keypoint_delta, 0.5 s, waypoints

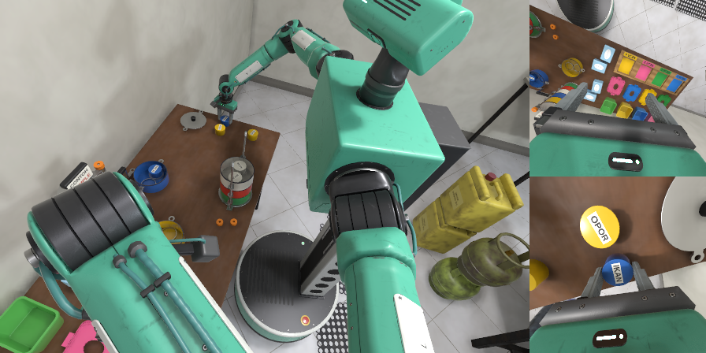R -82 953 1123, -1 100 -1, -92 0 40, 53. L -117 434 111, -1 100 -1, -6 -1 -100, 110. Base. Camera 1747, 11 78 62, 99 -13 0

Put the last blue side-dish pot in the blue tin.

R498466495490500505506499498 L500500500500500500500500500 B500500500
